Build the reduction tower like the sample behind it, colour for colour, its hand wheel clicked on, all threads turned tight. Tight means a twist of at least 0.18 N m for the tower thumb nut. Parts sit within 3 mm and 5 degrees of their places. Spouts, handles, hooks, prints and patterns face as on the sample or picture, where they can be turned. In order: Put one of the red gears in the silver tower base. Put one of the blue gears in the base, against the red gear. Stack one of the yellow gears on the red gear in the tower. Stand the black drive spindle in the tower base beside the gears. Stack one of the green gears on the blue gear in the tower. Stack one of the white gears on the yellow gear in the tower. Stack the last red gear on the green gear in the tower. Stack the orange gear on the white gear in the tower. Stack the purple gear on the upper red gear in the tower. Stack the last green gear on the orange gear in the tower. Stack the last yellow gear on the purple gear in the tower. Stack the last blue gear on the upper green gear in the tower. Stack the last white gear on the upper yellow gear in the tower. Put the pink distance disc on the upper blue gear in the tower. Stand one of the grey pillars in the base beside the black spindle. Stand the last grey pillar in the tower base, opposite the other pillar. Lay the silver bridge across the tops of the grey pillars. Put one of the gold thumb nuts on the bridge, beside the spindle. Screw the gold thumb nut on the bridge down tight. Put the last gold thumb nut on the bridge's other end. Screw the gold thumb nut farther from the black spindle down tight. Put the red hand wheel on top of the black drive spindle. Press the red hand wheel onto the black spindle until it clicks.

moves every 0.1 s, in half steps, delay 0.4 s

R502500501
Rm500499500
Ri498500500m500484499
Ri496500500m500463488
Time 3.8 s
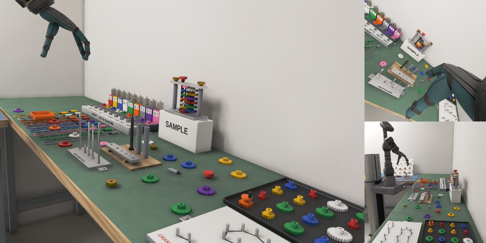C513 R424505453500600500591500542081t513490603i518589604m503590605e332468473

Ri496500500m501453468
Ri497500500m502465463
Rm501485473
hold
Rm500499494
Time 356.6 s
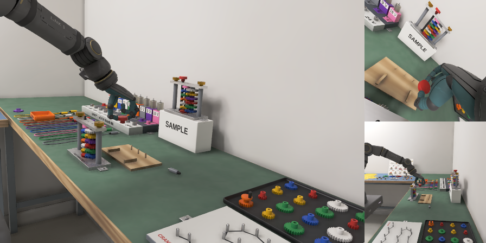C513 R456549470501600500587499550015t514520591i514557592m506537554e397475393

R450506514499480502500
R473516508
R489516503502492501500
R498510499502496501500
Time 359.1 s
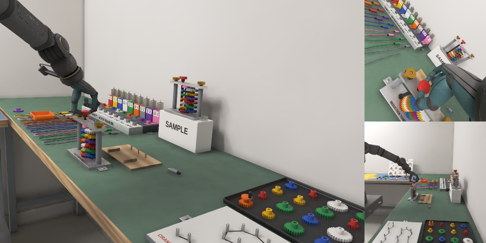C513 R430550478498600499567502575015t514520591i514557592m506537554e394473388

hold
hold
Rt502513495m500501499
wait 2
Rt501509497i501491497
R503498499t500503499i500497499
Rt500499500i500501500
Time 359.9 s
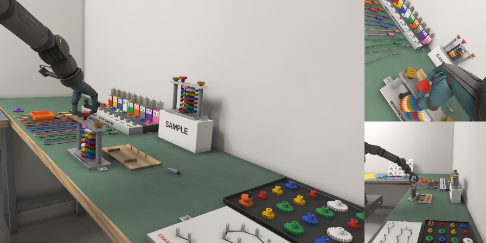C513 R430550478498600499567502574015t514520591i514557592m506537553e394473388

R503494499t500498500
R502490501t499497500i500502500
R500486500t499497500i500502500
R501486498t499496500i499504500
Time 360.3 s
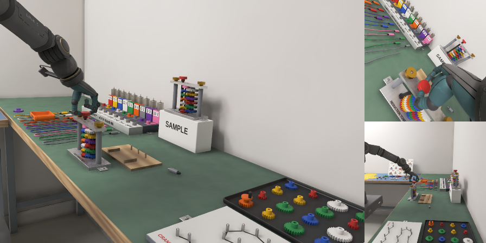C513 R430550478498600499567502574015t515520591i514557592m506538553e394473388

R503488499t500506500i500495500m500499510
R507492499t500506500
R507494499
Ri501494499
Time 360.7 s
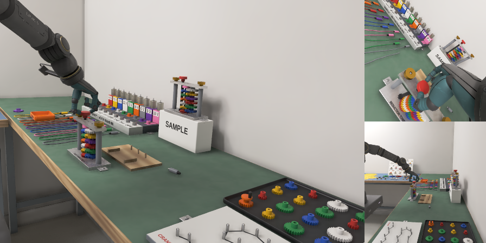C513 R430549478498600499567502574019t514517591i514560592m506538553e394473388

R503498499t501502500i501494500
Ri501495500
Rt501503499i501495500
Rt500504500i500495500
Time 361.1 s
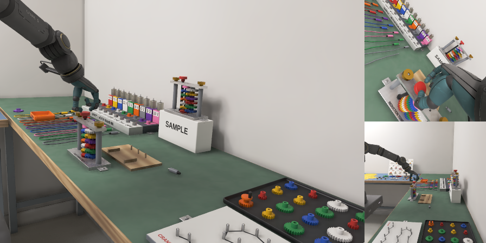C513 R431547478498600499567502574013t514521591i514555592m506537562e395472387

Rt500504500i500495500
Rt500504500i501495500
Rt500504499
Rt500504499
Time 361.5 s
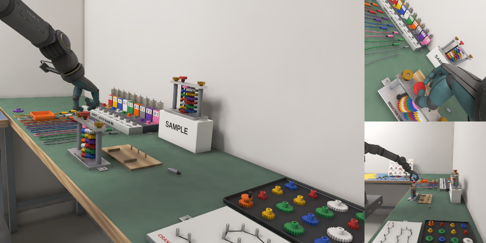C513 R431547478498600499567502574007t515524591i516549592m506537562e395472387

Rt500504500
Rt500504500
R503502499t500504500
R503506499t500505500
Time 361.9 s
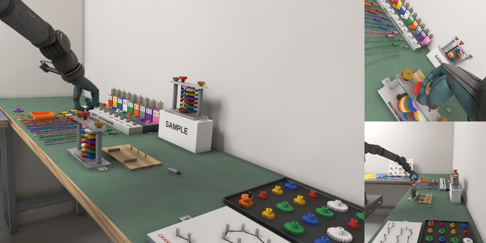C513 R431547478498600499567502574000t515528591i516543592m506537562e395472387

R503510499t500500499i500499499
R503510499t500502499i500497498m500500499
R501512498m500500497
R501516498t501504498i501496498
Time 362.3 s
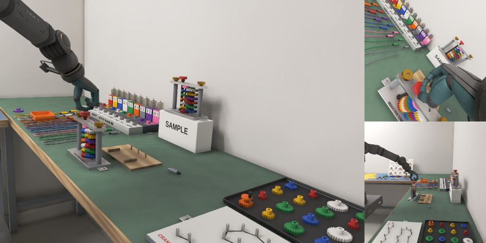C513 R431547478498600499567502574000t515533591i517543592m506537563e395472387

R501520498t501506497i501494497m500500497
R501524498m500500497
R501526498
R501530498m500500497
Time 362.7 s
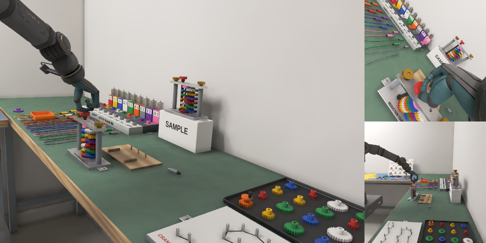C513 R431548479498600500567501574000t514533590i516542591m506537561e394472388

R503532499
R501536498
R501538498m500500498
hold
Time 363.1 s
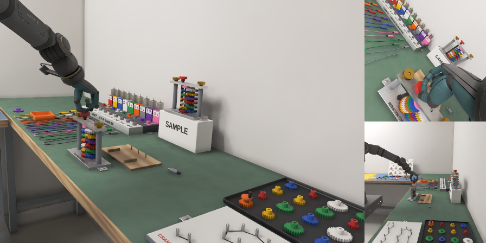C513 R431549479498600500567501575000t515534589i518542589m506537558e394473388

R503502504500500500500
Rm500501498
hold
hold
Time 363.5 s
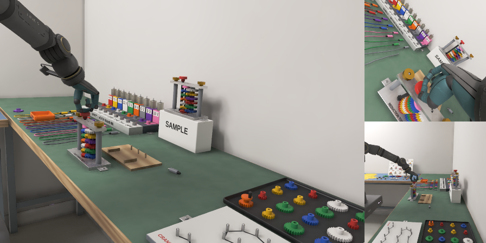C513 R431549479498600501567500574000t515533588i518541588m506537555e394473388

hold
hold
R501502498497500501500t501509496i500493496
R499498497495500502500t502510496
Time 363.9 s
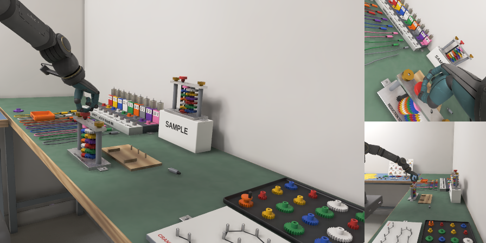C513 R431549479498600501567500575000t514533589i518541590m506538553e395473388

R500496496t501504498i500498498m500499502
R501494498t500492502i498510501m500500505
R501494498t499484501i497520501m500498507
Rt499483502i497520501m500499507
Rt499488501
Rt500495500i499505500m500500503
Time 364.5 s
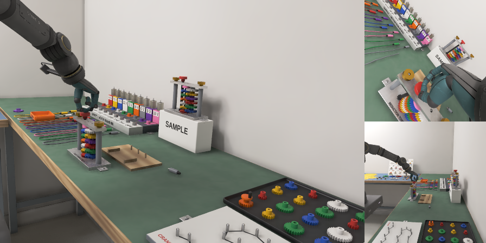C513 R431548479498600499567502574000t514534590i517541591m506538553e395473388

Rt500498499i499502500
hold
hold
hold
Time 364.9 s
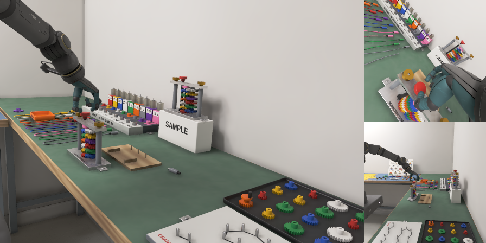C513 R431548479498600499567502574019t513517592i514561592m506536561e395472387

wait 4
R500502500
R498506499
R498512499
R499512497
R501512498
R501510498t500503500i500497500
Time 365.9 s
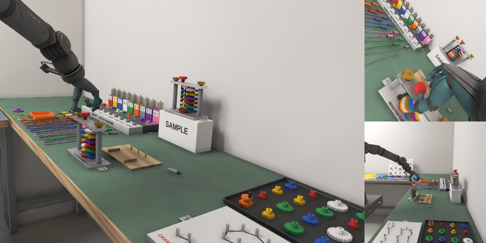C513 R431548479498600499567502574022t513516591i513563592m506536562e395472387

R503508499t501505500i501495500
Ri501495500
R503502499t500501500i500495500
Rt500498500i501495500
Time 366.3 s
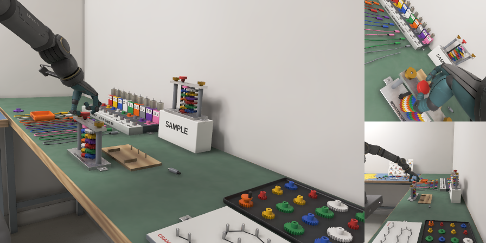C513 R430550479498600499567502575022t513516591i513563592m506536562e394473388

Rt500502499i500497499m500500499
Rt500507498i501494497m500500498
R501498498t501512497i502492496m500500497
R501496498t501510497m500500497
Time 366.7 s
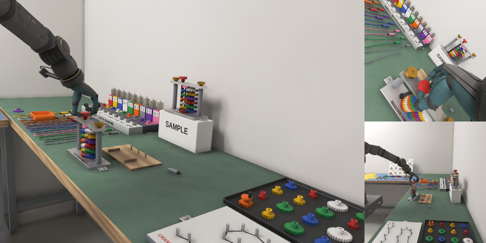C513 R430551478498600499567502575016t514518591i514558592m506536562e394473389

R503494499t501511497i502489496m500500497
R502492501m500500497
hold
Rt501511496m500500497
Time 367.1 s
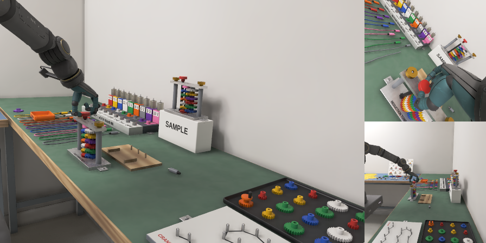C513 R430551478498600499567502575014t514520590i515556591m506536560e394473389

hold
R503496499
Rm500501498
hold
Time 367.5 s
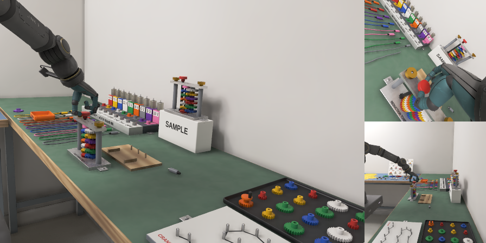C513 R430550479498600499567502574014t514520591i515556592m506536557e394473388

hold
R503500499
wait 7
Rt502508497i501492496
Rt500502499i500498499
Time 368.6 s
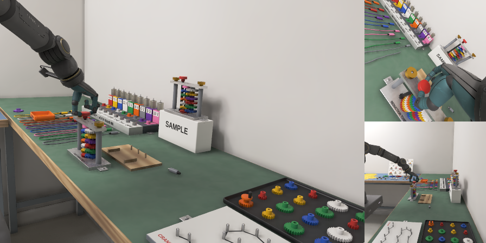C513 R430551478498600499567502575014t514520591i515556592m506537553e394473388

Rt500499500i500501500
Rt499498500i500501500
Rt499498500i500501500
Rt499498500i500502500
Rt499495500i499506500m500500502
Rt499495499i499505499m500500505
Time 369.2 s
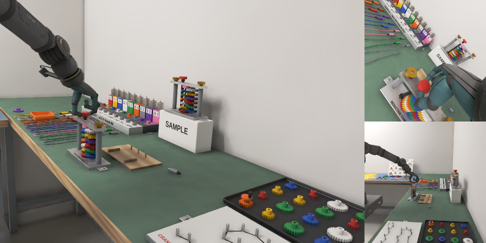C513 R430551478498600499567502575016t514519591i515558592m506537553e394473388

Rt500498499i499503499m500499506
Rt500501499m500499506
R501496498t501502500
R501484498m500500503
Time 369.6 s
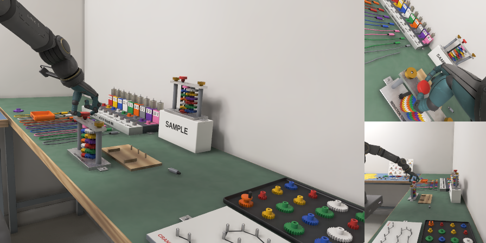C513 R430551479498600499567502574022t513515591i514562592m506537554e394473388

R499466497t500497500i499504500
R491442491t499496500
R480424483
R466420471
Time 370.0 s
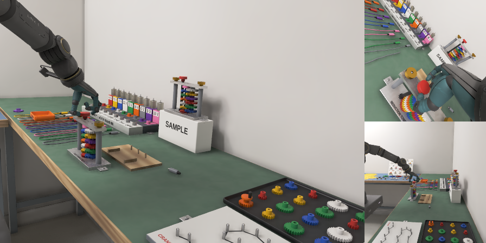C513 R430550479498600499567502574023t513515591i514563591m506536561e394473388

R458430464
R462448469498500499500
R474466477
R486480488
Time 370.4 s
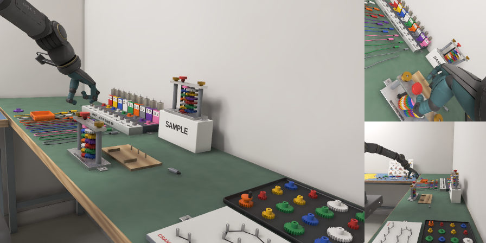C513 R428540477498600499567502575028t513511591i513567591m506536562e395471384

R493490492
hold
R499498497
hold
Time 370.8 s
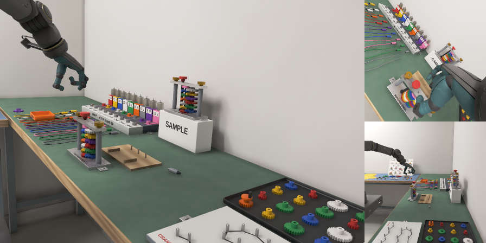C513 R421531472498600499567502574028t513511591i513567591m506536562e397469375

hold
hold
hold
hold
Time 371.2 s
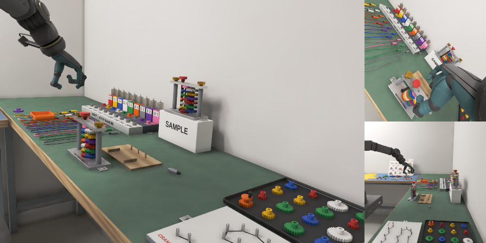C513 R420530471498600499567502574028t513511591i513567591m506536562e397469373

hold
hold
hold
hold
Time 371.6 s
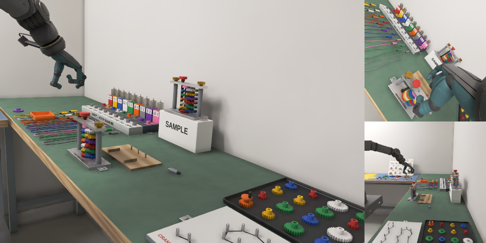C513 R420530471498600499567502574028t513511591i513567591m506536562e397469373

hold
hold
hold
hold
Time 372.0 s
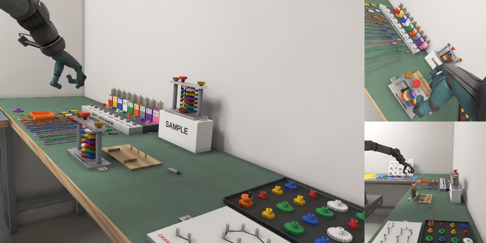C513 R420530471498600499567502574028t513511591i513567591m506536562e397469373

done
